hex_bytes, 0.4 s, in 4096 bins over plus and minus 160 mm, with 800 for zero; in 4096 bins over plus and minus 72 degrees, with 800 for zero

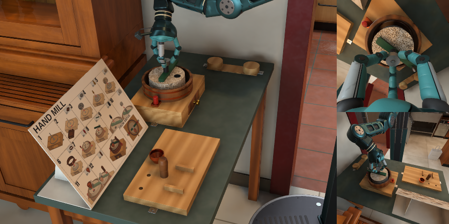R -58 794 1471, 0 100 0, 20 0 98, 31, tips 0 -23 153, 20 12 153, -21 12 153. Base. Camera 1785, -3 57 82, 100 6 0

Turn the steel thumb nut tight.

8018058087FD7FAD07E9B80091778770176575591576074A800800800
